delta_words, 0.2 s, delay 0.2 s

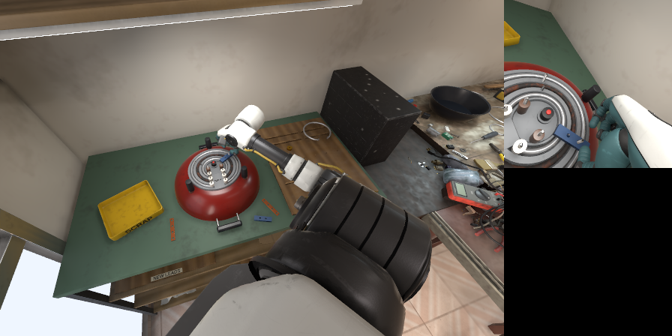R -94 599 572, 0 100 0, -74 0 67, 16, tips 17 25 107, 17 69 108, 6 44 74, -10 40 66, -21 39 59. Base. Head -51 51. Camera 732, 0 78 63, 100 0 0

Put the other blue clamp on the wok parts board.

R right 1 down 8 near 2 open 1t500500500i500500500m500500500r500500500l500500500 B500500500
